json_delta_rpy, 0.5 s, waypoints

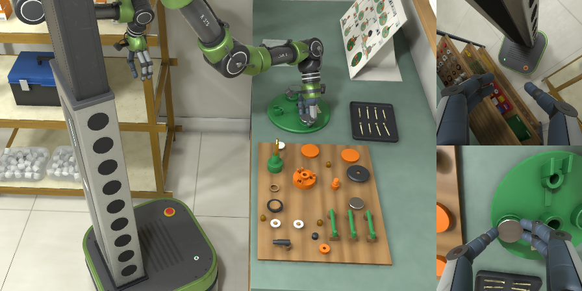R 555 -203 892, 1 3 -100, 28 96 3, 34, tips 0 -25 145, 12 26 146, -12 26 146. L 118 190 962, -10 -39 -91, -24 90 -36, 50, tips 0 34 145, 12 -33 146, -12 -33 146. Base. Camera -351 -1330 2118, 33 64 -69, 89 -46 -1

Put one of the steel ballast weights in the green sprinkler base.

{"right": {"position": {"x": -0.1, "y": -0.3, "z": -0.3}, "rotation": {"roll": -0.1, "pitch": 0.1, "yaw": 0.0}, "grip": 0.35, "thumb": {"thumb_x": 0.0, "thumb_y": -5.4, "thumb_z": 0.3}, "index": {"index_x": 0.0, "index_y": 4.0, "index_z": 0.2}, "middle": {"middle_x": 0.0, "middle_y": 3.9, "middle_z": 0.1}}, "left": {"position": {"x": 0.2, "y": 0.1, "z": 0.0}, "rotation": {"roll": 0.1, "pitch": -0.2, "yaw": 0.1}, "grip": 0.40, "thumb": {"thumb_x": 0.0, "thumb_y": 0.3, "thumb_z": 0.0}, "index": {"index_x": 0.0, "index_y": -0.6, "index_z": 0.1}, "middle": {"middle_x": 0.0, "middle_y": -0.6, "middle_z": 0.1}}, "base": {"forward": 0.4, "left": 0.4, "turn_left": 0.0}}
